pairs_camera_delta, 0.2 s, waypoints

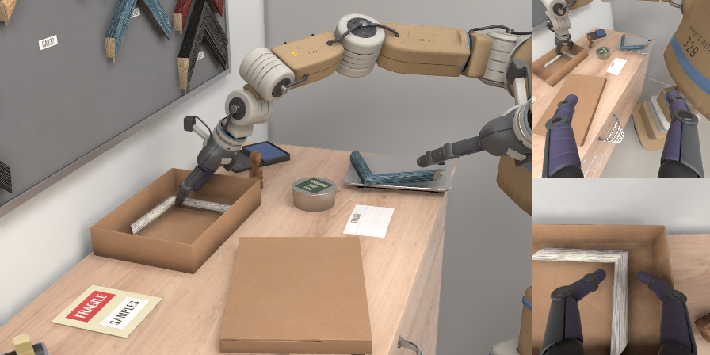R -151 27 1403, -52 65 56, 42 -37 83, 45, tips 0 -31 146, 0 31 147. L 283 -26 948, -15 21 97, 99 -5 16, 126, tips 0 75 146, 0 -74 147. Camera 605, -3 -92 -39

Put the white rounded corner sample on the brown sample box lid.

R: position x=+0 y=+13 z=+5 rotation rx=+0.0 ry=-0.2 rz=+0.1 grip=+1 thumb thumb_x=+0 thumb_y=+0 thumb_z=+0 index index_x=+0 index_y=+0 index_z=+0 | L: position x=+0 y=+0 z=+0 rotation rx=+0.0 ry=+0.0 rz=+0.1
